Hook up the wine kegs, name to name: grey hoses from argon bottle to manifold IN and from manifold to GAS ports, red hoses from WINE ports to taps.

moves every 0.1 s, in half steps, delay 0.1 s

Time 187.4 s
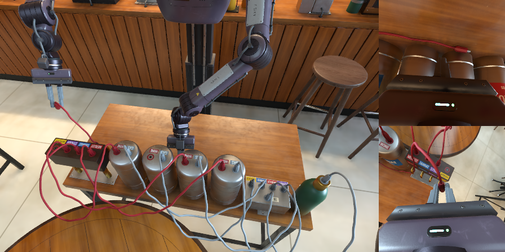C551 R379634385491584447409472470015e374557495 L484704360494577436600500491000e551599405

L502536502
L502526502
L503516504
L506508509
L507502519
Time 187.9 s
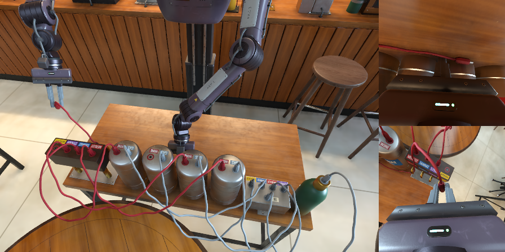C551 R379634386491584447409472470015e374557495 L484712359494577436600500491000e546603410

L510498535
L512498549
L513498555
L514498557
L514500557
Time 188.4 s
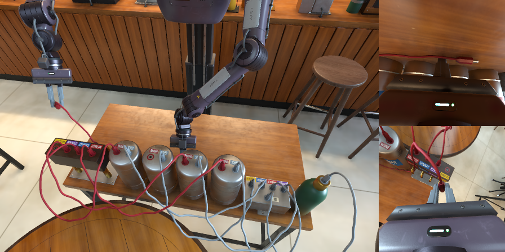C551 R379633386491584447409472470015e374557495 L486713369494577436600501491000e550603409

L514500557
L514498557
L513498555
L512498545
L509496531500500498528
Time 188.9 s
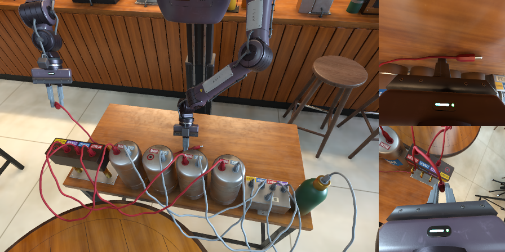C551 R379634386491584447409472470015e374557495 L490713384494577436600501491000e554605410

L505482517
L503466506500498500500
L507456493502490502500
L512454486504480501500
L515464481504472501500
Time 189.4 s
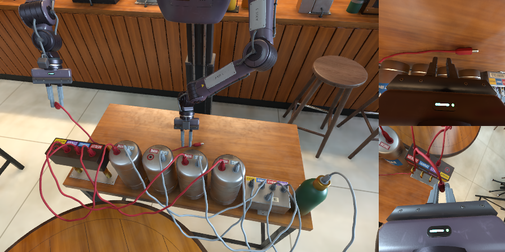C551 R379634386491584447409472470015e374557495 L491706388496577437600500494028e559604409

L517478479504466501500
L520484476504466499500
L519486479506466501500
L517486481504468501500
L515488483504472501500
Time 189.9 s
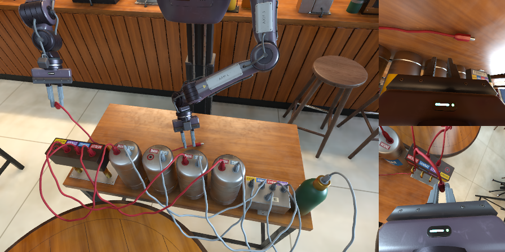C551 R379634386491584447409472470015e374557495 L495700382514581442597501524028e564611416

L512490488504480501500
L509494494502488500500
L504496499500494500500
hold
hold
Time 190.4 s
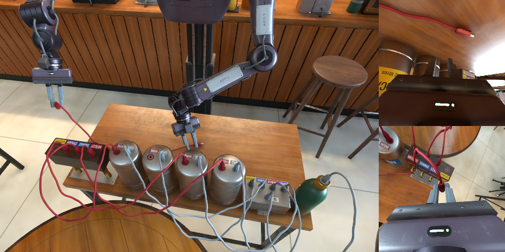C551 R379634386491584447409472470015e374557495 L497698379523582448592500540028e564615420

hold
R504498501
L504498499 B500499500
R506498501 L506498497 B499497501
R508498499 L508498497 B498496502
R508498499 L508498497 B498495502
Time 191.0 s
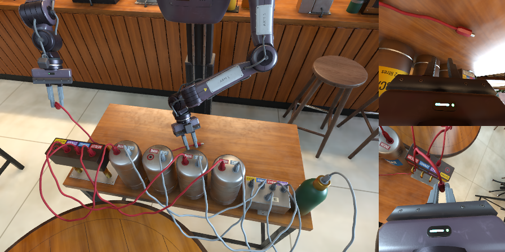C551 R379634385491584447409471470015e374557495 L498698379523582448592500540028e563615420

R510496500500502500500 L509498494 B497494502
R514496498 L511500492500502500500 B497493502
R513498496 L513500492 B497492503
R513498496 L515498491 B496490503
R515498495500502500500 L514498489500502500500 B495489503
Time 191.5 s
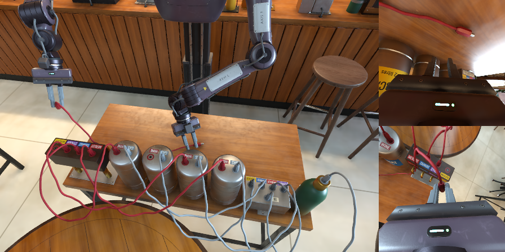C551 R379634385491584447409472469015e371557494 L498698379523582448592500540028e563614422

R516498497 L514498489 B495489504
R518498497498502500500 L516498489 B495488504
R521498494 L520498485500502500500 B495487505
R521498492500502500500 L520498485 B495487505
R519498493 L518500485498502500500 B495486505
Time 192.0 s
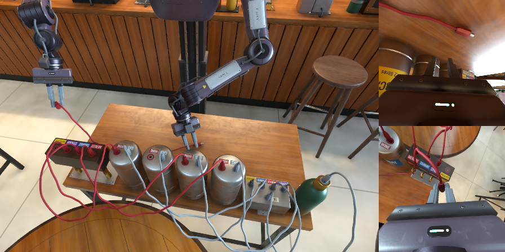C551 R379634386491584447409471470015e365558493 L498698379523582448592500540028e561612425

R521496492500502500500 L520500485 B494485505
R521496494500502500500 L522498484500502500500 B494485505
R521498494500502500500 L520496485 B493485505
R523498494500502500500 L522498484500502500500 B493485505
R523496492 L522500484500504500500 B494485505
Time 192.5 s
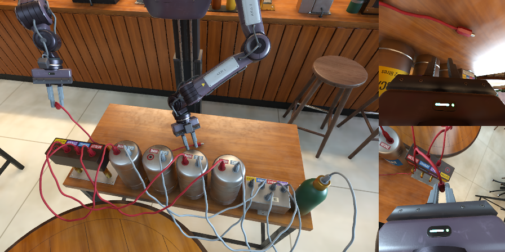C551 R379634386491584447409472470015e358558491 L497698379523582448591500540028e559610429

R523496492498502500500 L522500484e506484487 B494485505
R521498490498504500500 L521500482 B494485506
R521500492 L521498482500502500500 B494485506
R521498494500502500500 L520498486 B494485505
R519496495 L518498487 B494485504
